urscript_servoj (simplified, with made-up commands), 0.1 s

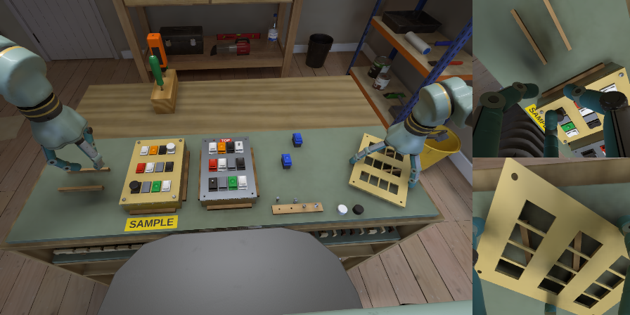R joints 76 69 -89 90 -122 88 29, 475 -472 34, 6 0 -100, -84 54 -5, 142, tips 0 -91 141, 80 44 141, -79 44 141. L joints 98 61 -98 112 -120 106 17, 446 324 149, 0 0 -100, 100 -1 0, 37, tips 0 27 146, 23 -14 147, -23 -14 147. Torso joints 325. Base. Head -4 52. Camera 100 -5 577, 61 -4 -79, -7 -100 0
right: servoj([1.3251, 1.2009, -1.5613, 1.5761, -2.1334, 1.5389, 0.5146])
right: rq_move(0)
right: set_thumb([0.000, -0.091, 0.141])
right: set_index([0.080, 0.044, 0.141])
right: set_middle([-0.079, 0.044, 0.141])
left: servoj([1.7046, 1.0630, -1.7082, 1.9568, -2.1030, 1.8416, 0.2990])
left: rq_move(188)
left: set_thumb([0.000, 0.027, 0.146])
left: set_index([0.023, -0.014, 0.147])
left: set_middle([-0.023, -0.014, 0.147])
set_torso([0.325])
set_base([0.000, 0.000, 0.0000])
set_head([-0.0671, 0.9094])

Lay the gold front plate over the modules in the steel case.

right: servoj([1.3239, 1.2008, -1.5614, 1.5762, -2.1338, 1.5372, 0.5155])
right: set_thumb([0.000, -0.081, 0.145])
right: set_index([0.064, 0.037, 0.147])
right: set_middle([-0.063, 0.037, 0.147])
left: set_thumb([0.000, 0.026, 0.146])
left: set_index([0.022, -0.013, 0.146])
left: set_middle([-0.023, -0.013, 0.146])
set_base([0.000, 0.000, 0.0003])
